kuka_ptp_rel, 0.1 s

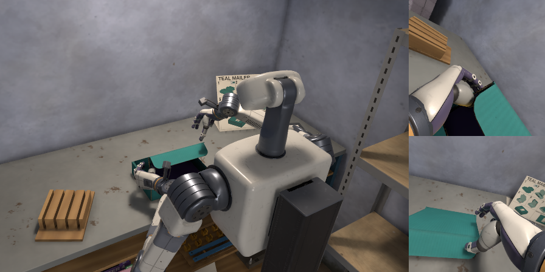R joints 55 38 -48 114 39 -88 78, 584 -128 1086, 10 34 -94, 96 -28 0, 79, tips 15 0 124, 24 94 125, 6 94 125, -9 40 66, -21 39 60. L joints 12 16 -41 103 -51 -58 157, 607 106 969, 88 -43 -19, -43 -90 6, 1, tips 16 -38 124, 24 -53 125, 7 -54 125, -10 -43 56, -22 -42 50. Torso joints 778. Base. Camera -527 625 1923, 69 -49 -54, -53 -84 8

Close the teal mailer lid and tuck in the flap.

R: PTP_REL {A1 1.82, A2 -2.49, A3 -2.29, A4 -2.98, A5 0.77, A6 -1.03, A7 -2.72}
R: GRIP(78.8)
L: GRIP(0.0)
